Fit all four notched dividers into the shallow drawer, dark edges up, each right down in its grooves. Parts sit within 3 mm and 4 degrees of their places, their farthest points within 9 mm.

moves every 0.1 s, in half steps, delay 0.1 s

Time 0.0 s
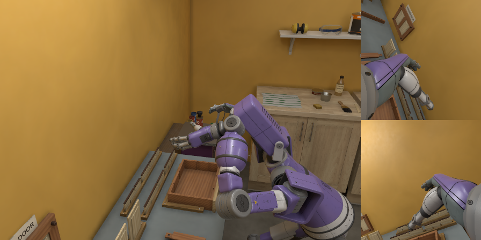C525 R551670623429526434430457558096t515488623i521606624m504606625r487607622e627740648 L500645527439521577569465564096t515512623i521394624m504394625r487393622e542674450

hold
R500496500 L500496500
R502488499e500488500 L502486499e503488501
R503476501e502478499 L503474501e504478499
R502466499e502468499 L503464501e506468501
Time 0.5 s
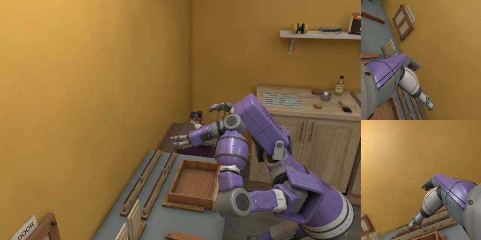C525 R551668623429526434431457558096t515488623i521606624m504606625r487607622e627739648 L500642527439521577569465564096t515512623i521394624m504394625r487393622e542673450

R500458500e501458502 L502458499e507460500
R500448500e502450506 L500450500e508454502
R500444500501500502500e501446509 L500444500e508452505
R500452500e499454506 L500452500501500502500e507458503
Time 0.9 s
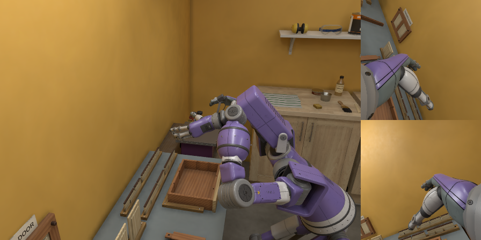C525 R551658623429526434431457558096t515488623i521606624m504606625r487607622e627729649 L501632526439521577569465564096t515512623i521394624m504394625r487393622e543664451

R500458500e499458503 L500458500e507460500
R500460500e501460502 L500460500e507460500
R500460500e501460502 L502460499e506460501
R500460500e500460500 L500460500e506462501
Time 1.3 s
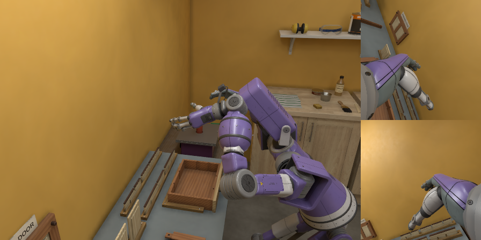C525 R551648623429525434431457558096t515488623i521606624m504606625r487607622e627720650 L501622526439520577569466564096t515512623i521394624m504394625r487393622e545655451

R500458500e500460500 L500458500e506458501
R500454500e499456503 L500454500e507454500
R500456500e499456503 L500456500e507456500
R500460500e500460500 L500460500e506460501
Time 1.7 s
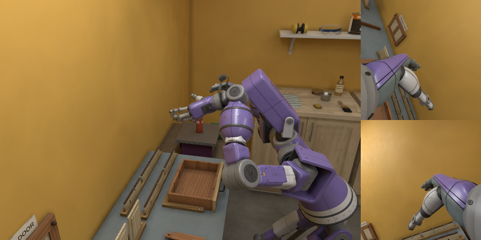C525 R551639623429525434431457558096t515488623i521606624m504606625r487607622e627710651 L501612526439520577569466564096t515512623i521394624m504394625r487393622e546646451

R500458500e500460500 L500458500e507458500
R500460500e500462500 L500460500e507458500
R500460500e500460500 L500460500e509458499
R500462500e501462497 L500462500e509460499
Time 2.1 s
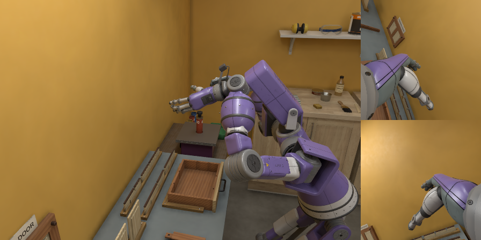C525 R551630623429525434431457558096t515488623i521606624m504606625r487607622e626701651 L501603527439520577569465564096t515512623i521394624m504394625r487393622e548637451

R498464501e501464494 L499466498e508462497
R498474501499500498500e502472489 L497476499e508468495
R497488499e502484492 L496490501499500498500e505480497
R497498499 L496500501
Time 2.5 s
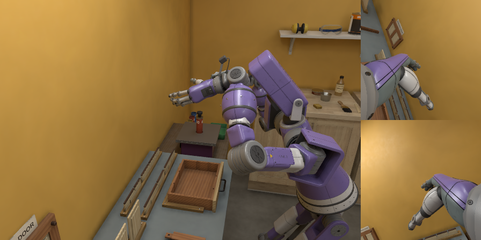C525 R551623623429525434430457558096t515488623i521606624m504606625r487607622e627693649 L500597526439520577569466564096t515512623i521394624m504394625r487393622e550628451

R498500501
hold
L503496501
hold
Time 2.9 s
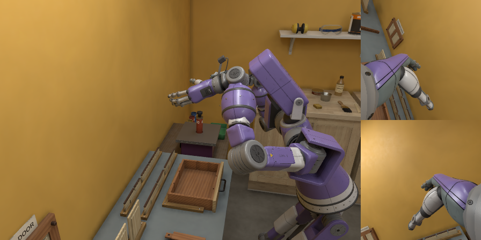C525 R550623623429526434430457558096t515488623i521606624m504606625r487607622e627693649 L500597527439521577569465564096t515512623i521394624m504394625r487393622e550628451

B502501499
B510504494
B524509485
B538514477
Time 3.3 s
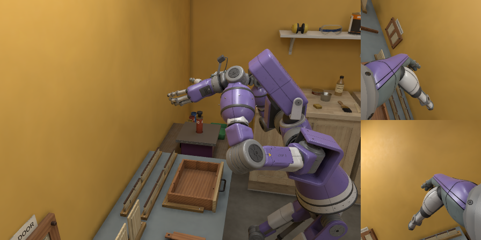C525 R550623624428525435431457559096t515488623i521606624m504606625r487607622e626693649 L498597528440520577570466563096t515512623i521394624m504394625r487393622e547628451

B548517471
B552518469
B552518469
B546517473
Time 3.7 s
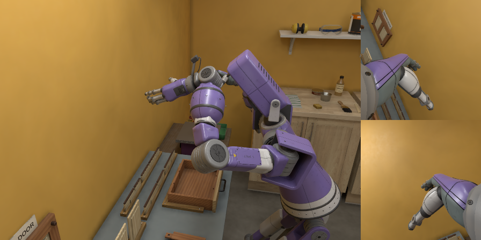C525 R535623625423526441437457565096t515488623i521606624m504606625r487607622e616693644 L475597534447521582575465557096t515512623i521394624m504394625r487393622e521628453

B535513479
B521508486
B507502495
hold
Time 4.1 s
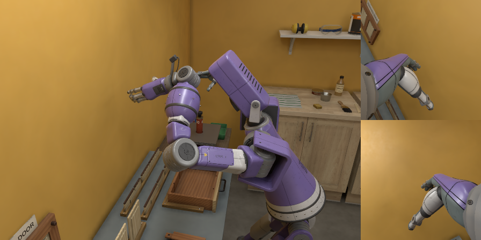C525 R525624627420526446440458568096t515488623i521606624m504606625r487607622e606693640 L460598539452521585578465552096t515512623i521394624m504394625r487393622e500628456

hold
hold
hold
hold
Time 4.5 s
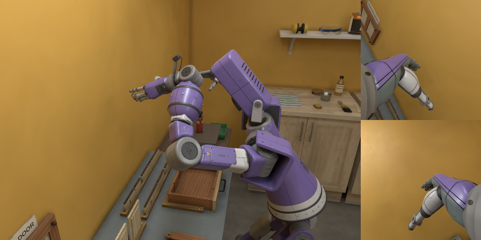C525 R527623627420526446440457568096t515488623i521606624m504606625r487607622e607693641 L462597539452521585578465553096t515512623i521394624m504394625r487393622e500628457

hold
hold
hold
hold
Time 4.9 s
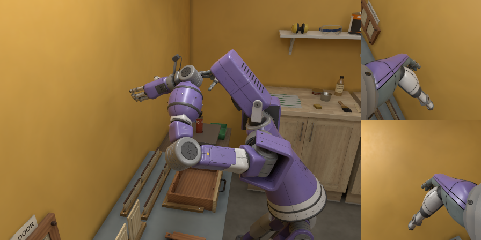C525 R527623627420525446440457568096t515488623i521606624m504606625r487607622e607693641 L462597539452521585578465553096t515512623i521394624m504394625r487393622e500628457

hold
Li501500500r500513502
Li502500500m501500500r501546492
Li502500500m502500500r502560468
